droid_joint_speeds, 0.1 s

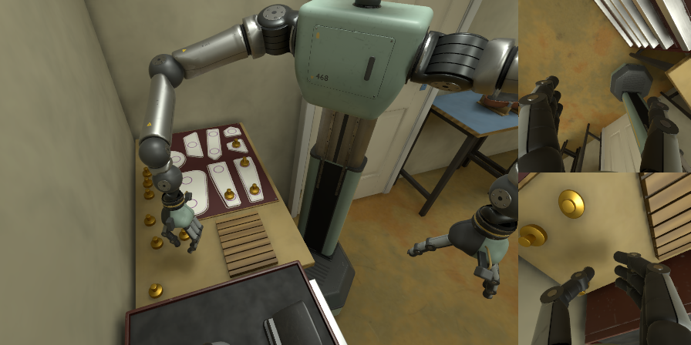R joints 68 49 -90 87 -59 -11 9, 563 -264 942, 14 16 -98, -42 90 9, 29, tips 0 -25 145, 23 22 146, 0 23 146, -23 23 146. L joints 127 75 -135 128 -78 2 -131, 379 382 1116, -1 0 -100, 0 -100 0, 126, tips 0 76 145, 23 -74 147, 0 -74 147, -23 -74 147. Torso joints 921. Base. Camera 866 166 1676, -64 -37 -67, -51 86 2

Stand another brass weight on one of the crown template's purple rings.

[-0.02, -0.55, 0.20, -0.97, -0.03, -0.16, 0.86, 0.76, 0.000, 0.000, 0.000, 0.000, 0.000, 0.000, 0.000, 0.000, 0.000, 0.000, 0.000, 0.000, 0.00, 0.00, 0.00, 0.00, 0.00, 0.00, 0.00, 0.00, 0.000, 0.000, 0.000, 0.000, 0.000, 0.000, 0.000, 0.000, 0.000, 0.000, 0.000, 0.000, 0.000, 0.000, 0.000, 0.00]
